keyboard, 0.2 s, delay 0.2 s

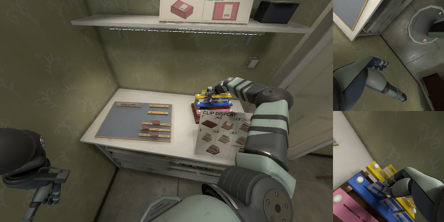R 309 538 641, 0 100 8, -4 -8 100, 0, tips 11 33 105, 20 42 106, 5 46 105, -9 36 47. L -317 381 2, -9 55 -83, 27 -79 -55, 81, tips 13 10 103, 18 -89 104, 3 -90 105, -11 -90 102. Base. Head -26 47. Camera 718, 0 73 68, 100 0 0

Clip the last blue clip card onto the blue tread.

R> a2 s1
